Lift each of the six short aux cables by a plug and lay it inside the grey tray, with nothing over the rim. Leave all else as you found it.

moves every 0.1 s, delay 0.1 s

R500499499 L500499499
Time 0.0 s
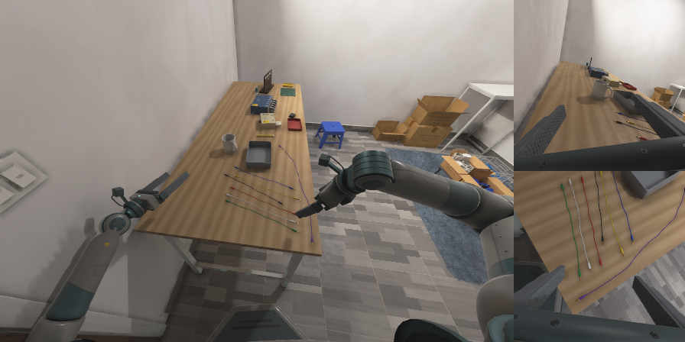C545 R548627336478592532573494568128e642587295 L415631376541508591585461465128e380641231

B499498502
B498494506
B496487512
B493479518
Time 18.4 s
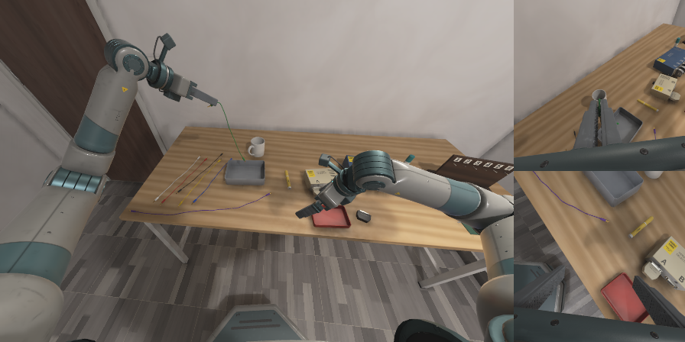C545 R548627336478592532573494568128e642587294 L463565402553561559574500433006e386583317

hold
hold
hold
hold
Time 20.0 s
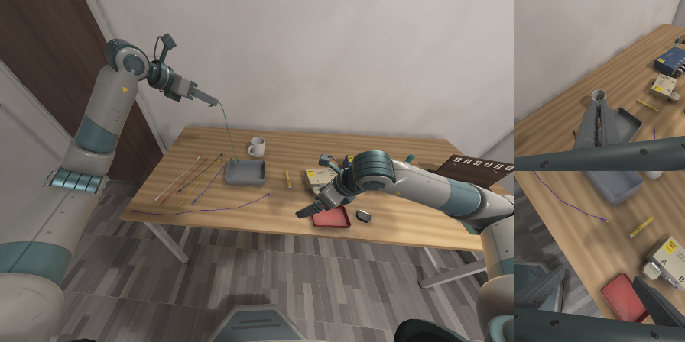C545 R548627336478592532573494568128e642587294 L463565402553561559574500433006e386583317

hold
L500500499
L500505499499500501500
L501512499
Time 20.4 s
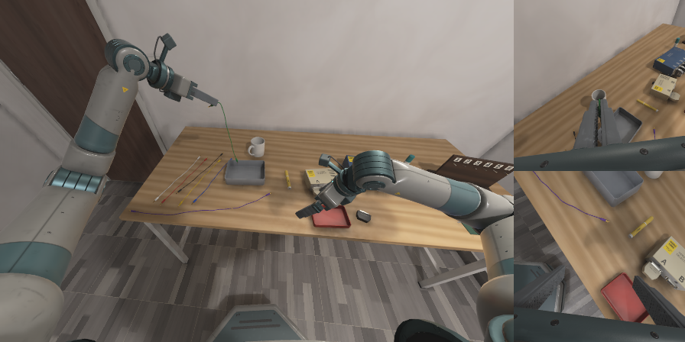C545 R548627336478592532573494568128e642587294 L463566402553561559574500433006e386583317

L505526500498500501500
L511537501
L526542504499500501500
L540541507499500501500
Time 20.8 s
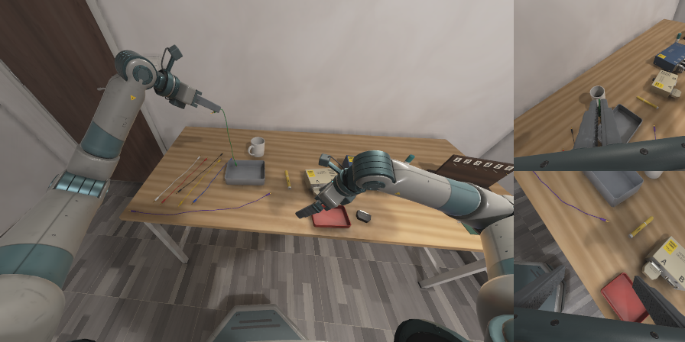C545 R548627336478592532573494568128e642587294 L466575403552563557574500433006e388588316

L553537508499500502500e539519513
L558535506498500502500e543518514
L553540499
L542548490498500502500
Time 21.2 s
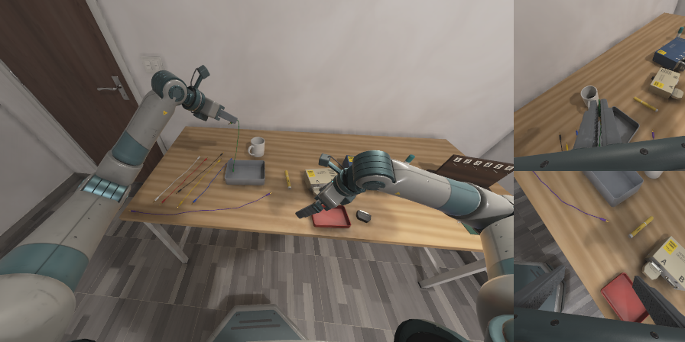C545 R548627336478592532573494568128e642587294 L480586405551565556574500433006e396592319

L529556479
L516558472499500501500
L500557466499500501500
L485556464498500501500
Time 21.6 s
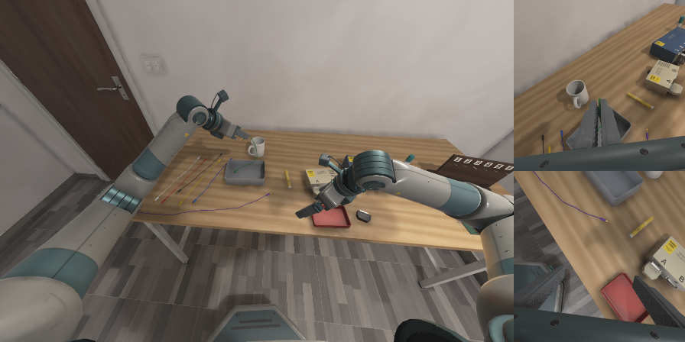C545 R548627336478592532573494568128e642587294 L489605399550567555574500433006e401605314

L474555468498500501500
L468556474498500501500
L468560483498500501500
L472563492
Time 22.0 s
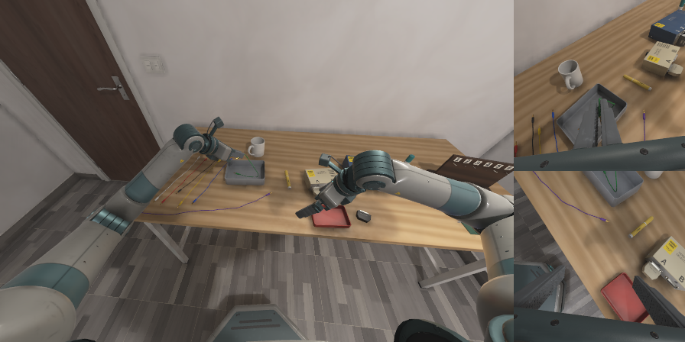C545 R548627336478592532573494568128e642587295 L482620391549568554574500433006e394613306

L477565504499500501500
L482564515499500501500
L489560528
L495555537
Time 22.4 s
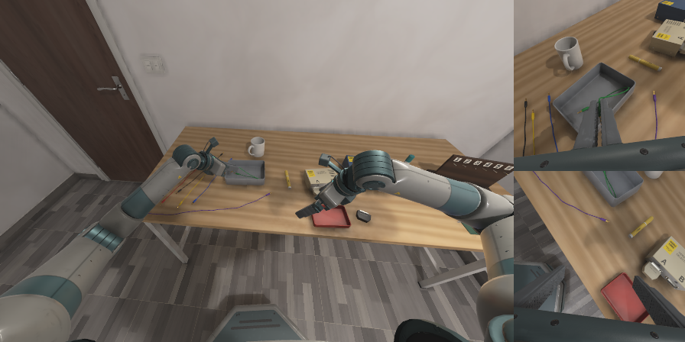C545 R548627336478592532573494568128e642587295 L475643394549570553574499433006e390620296

L502549538
L507542534
L508532525
L507522516
